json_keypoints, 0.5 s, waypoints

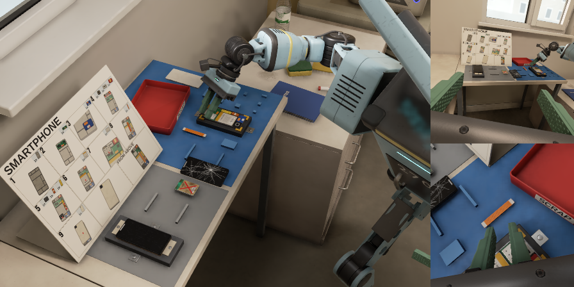R 265 -645 61, 59 -4 -81, -8 -100 0, 20. L 411 107 252, 17 -98 -7, -98 -16 -9, 110. Base. Camera 986 257 1081, -45 -54 -71, -76 65 -1
{"right": {"points": [195.0, -639.9, 158.3, 266.7, -625.1, 61.2, 263.7, -665.0, 61.1]}, "left": {"points": [390.9, 224.8, 260.7, 347.5, 96.2, 246.4, 475.2, 117.5, 258.3]}, "base": [0.0, 0.0, 0.000]}

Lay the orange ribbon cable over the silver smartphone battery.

{"right": {"points": [240.9, -601.1, 159.6, 306.6, -627.7, 60.7, 281.6, -659.0, 60.7]}, "left": {"points": [390.9, 224.9, 260.7, 347.5, 96.3, 246.3, 475.2, 117.5, 258.3]}}
